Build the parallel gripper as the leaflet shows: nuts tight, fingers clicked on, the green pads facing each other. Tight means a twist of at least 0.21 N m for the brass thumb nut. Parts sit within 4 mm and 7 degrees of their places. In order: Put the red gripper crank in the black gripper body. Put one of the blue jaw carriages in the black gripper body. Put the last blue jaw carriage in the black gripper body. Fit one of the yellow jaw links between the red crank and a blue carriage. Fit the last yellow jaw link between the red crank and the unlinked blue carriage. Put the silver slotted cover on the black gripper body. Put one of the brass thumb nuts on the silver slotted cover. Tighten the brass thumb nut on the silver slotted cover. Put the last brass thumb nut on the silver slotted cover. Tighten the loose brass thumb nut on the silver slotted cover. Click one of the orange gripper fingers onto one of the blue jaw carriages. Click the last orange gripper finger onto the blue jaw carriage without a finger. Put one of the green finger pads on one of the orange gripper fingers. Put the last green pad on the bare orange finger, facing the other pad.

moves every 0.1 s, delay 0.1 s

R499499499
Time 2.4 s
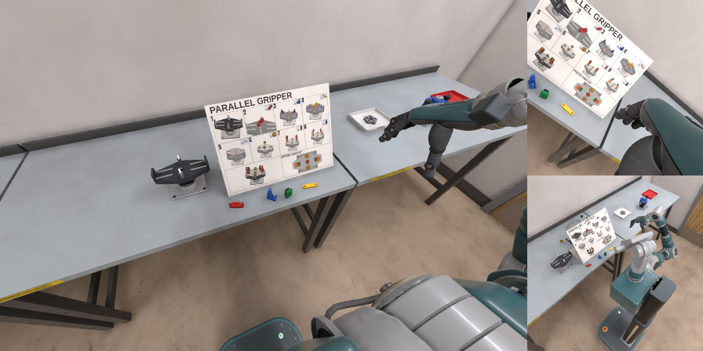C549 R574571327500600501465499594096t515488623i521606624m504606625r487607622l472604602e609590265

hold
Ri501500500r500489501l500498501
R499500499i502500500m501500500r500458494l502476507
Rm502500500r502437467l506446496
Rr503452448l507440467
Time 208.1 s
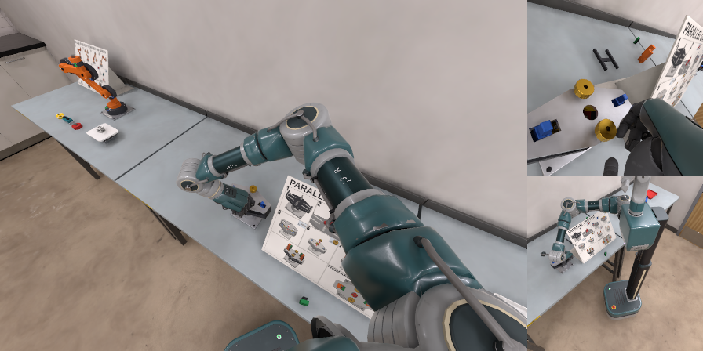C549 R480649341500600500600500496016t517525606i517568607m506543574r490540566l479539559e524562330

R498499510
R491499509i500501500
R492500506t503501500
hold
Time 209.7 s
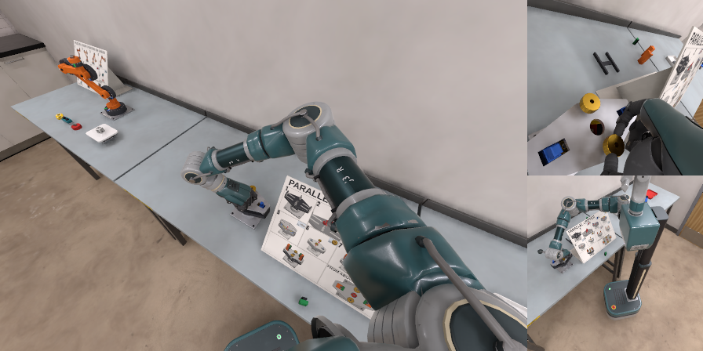C549 R480648346500600500600500491011t518529606i521567608m506544570r491540562l479540556e523562330

R500499501500515500500i501478487m500500497r500500497l500500498
R500499500500515500500
R499499498500515500500t505521489m500500497r499501497l500501498
R499499498500515500500
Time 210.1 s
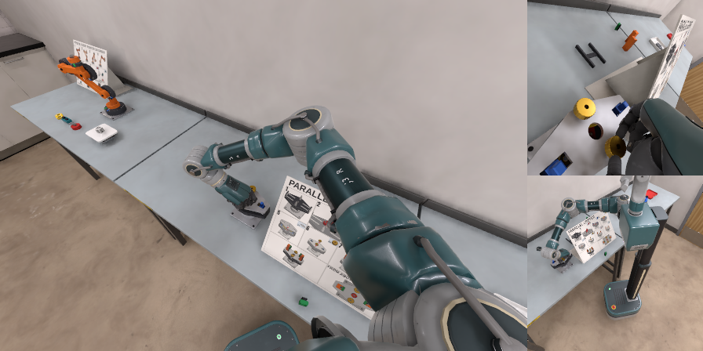C549 R481648346500600500596500471011t513529606i517566608m506544567r491540559l479540553e523564330

R499499498500515500500t507522488i504479488m500500497
R499499498500512500500t508522488m500501498r500501499l500501499
R499499498501508500500
R499499499501506500500
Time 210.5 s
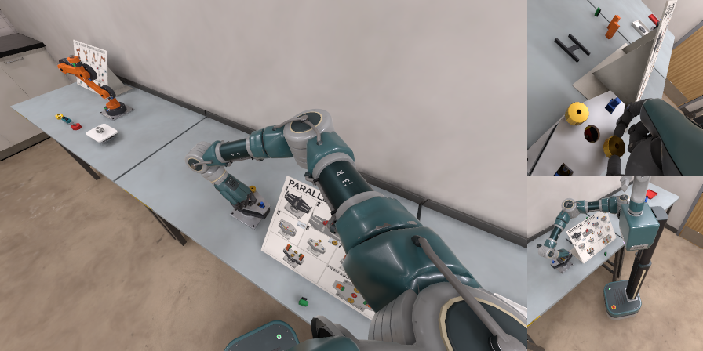C549 R480648346500600499589500455011t514529607i521566608m506544563r490541557l478541552e523566330

R499499500500505500500m500501499r500502499l500501499
R499500500500505500500
R499500499500505500500
hold
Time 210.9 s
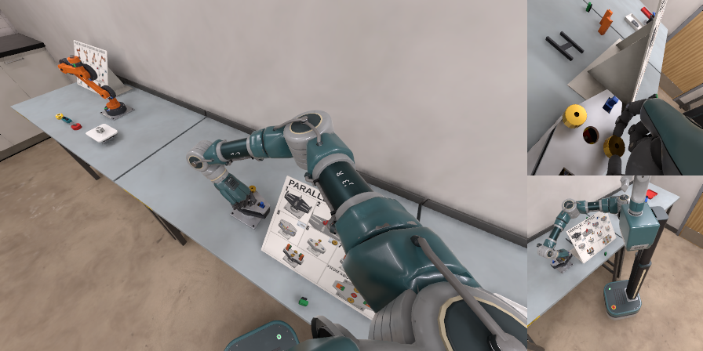C549 R480648346500600500586500449011t513530607i521566608m506545562r490543556l478542551e523566330

R499500499500502500500t509522488i500479487
hold
hold
R499499499501506500500
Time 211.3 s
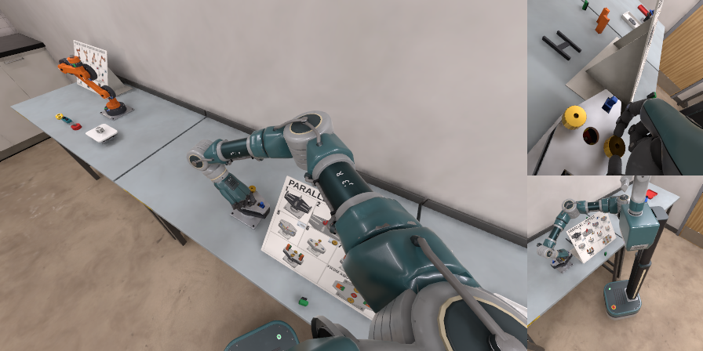C549 R480648346500600499585499447011t513530607i521566608m506545562r490543556l478542551e523567329

R499499499501512500500t510522488
R499499499500516500500
R499499499500515500500
R499499499500510500500t511522487
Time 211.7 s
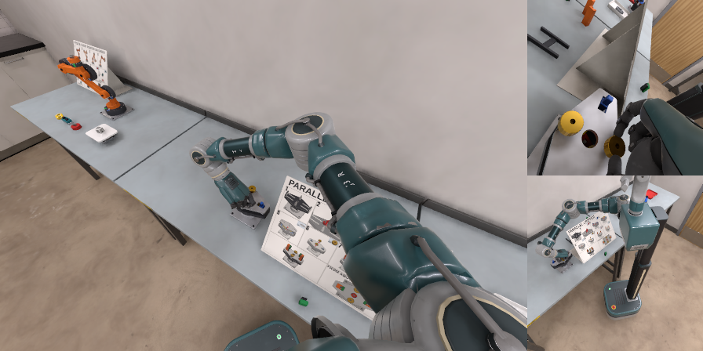C549 R480648346500600500578500437011t513529607i521566608m506545562r490543556l478542551e524568329

hold
hold
Rt509517492i501482490
Rt503506498i500494498
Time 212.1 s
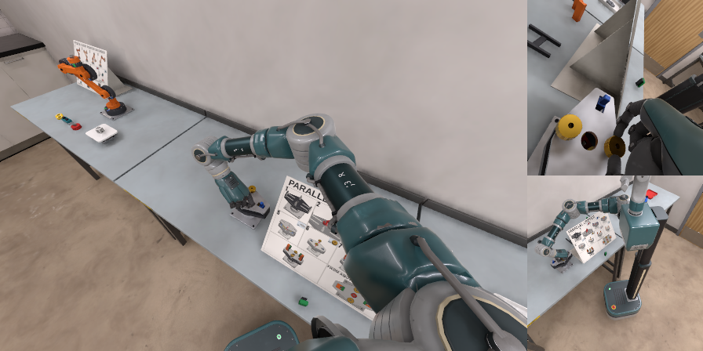C549 R480648346500600500573500431011t515529607i521566608m506545562r490543556l478542551e524568329

Rt498499500i499500500
Rt497498500i498502500
Rt499497500i499502500
Ri499502500
